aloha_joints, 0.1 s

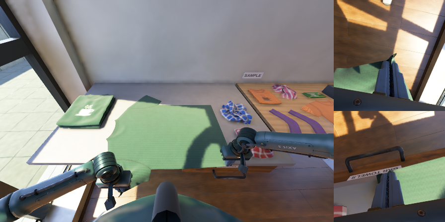R joints 74 57 -112 100 -110 56 -128, 409 -296 827, 4 0 -100, 0 100 0, 2. L joints 21 47 -58 121 42 -90 61, 296 188 830, -1 0 -100, -1 100 0, 3. Torso joints 485. Base. Head 0 41. Camera 114 0 1420, 75 0 -66, 0 -100 0
[0.364, 0.815, -1.010, 2.114, 0.728, -1.577, 1.070, 0.03, 1.290, 0.986, -1.953, 1.750, -1.912, 0.978, -2.237, 0.02, 0.485, 0.000, 0.000, 0.000, -0.001, 0.722]

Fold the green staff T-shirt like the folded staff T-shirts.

[0.303, 0.853, -1.030, 2.197, 0.688, -1.575, 1.124, 0.00, 1.295, 1.038, -1.989, 1.850, -1.953, 0.983, -2.180, 0.00, 0.485, 0.000, 0.000, 0.000, -0.001, 0.723]
